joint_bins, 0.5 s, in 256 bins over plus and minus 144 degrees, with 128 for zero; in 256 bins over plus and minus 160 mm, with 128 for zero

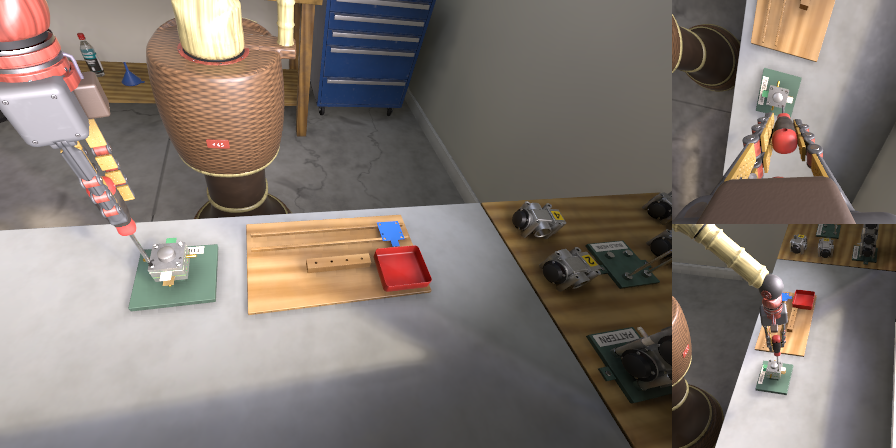R joints 6 15 28 85 2 51 -118, 633 -54 252, 3 2 -100, 94 35 3, 31. Torso joints 263. Camera 952 172 601, -61 17 -77, 12 98 13

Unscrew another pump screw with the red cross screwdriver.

128 127 128 128 128 128 149 42 128
